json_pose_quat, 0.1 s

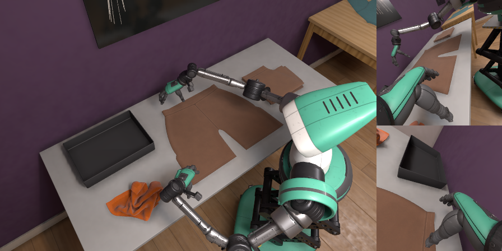R 722 -274 132, 1 1 -100, 92 39 1, 96, tips 15 -12 123, 21 106 124, 4 106 125, -13 107 122, -28 104 102. L 491 165 128, -17 -16 -97, 6 98 -17, 96, tips 15 12 123, 21 -106 124, 4 -106 125, -13 -107 122, -28 -104 102. Base. Camera 363 687 1279, 16 -58 -80, -96 -27 0
{"right": {"position": [0.722, -0.274, 0.132], "rotation": [0.000, 0.552, 0.833, 0.009], "gripper": 0.096, "thumb": [0.015, -0.012, 0.123], "index": [0.021, 0.106, 0.124], "middle": [0.004, 0.106, 0.125], "ring": [-0.013, 0.107, 0.122], "little": [-0.028, 0.104, 0.102]}, "left": {"position": [0.491, 0.165, 0.128], "rotation": [0.085, -0.035, -0.992, 0.082], "gripper": 0.096, "thumb": [0.015, 0.012, 0.123], "index": [0.021, -0.106, 0.124], "middle": [0.004, -0.106, 0.125], "ring": [-0.013, -0.107, 0.122], "little": [-0.028, -0.104, 0.102]}, "base": [0.000, 0.000, 0.000]}

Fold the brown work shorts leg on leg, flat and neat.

{"right": {"position": [0.722, -0.274, 0.133]}, "left": {"position": [0.495, 0.125, 0.126], "rotation": [0.051, -0.137, -0.987, 0.062]}}
